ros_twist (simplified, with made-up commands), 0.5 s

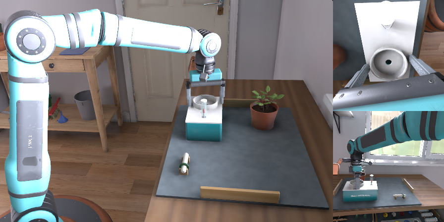R 530 483 103, 0 0 -100, -92 -39 0, 110. Camera 779 -525 633, -33 81 -48, 94 35 -6

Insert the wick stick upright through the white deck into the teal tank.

twist: {linear: {x: 0.000, y: -0.021, z: 0.078}, angular: {x: 0.04, y: 0.02, z: -0.01}}
gripper: {position: 0.106}
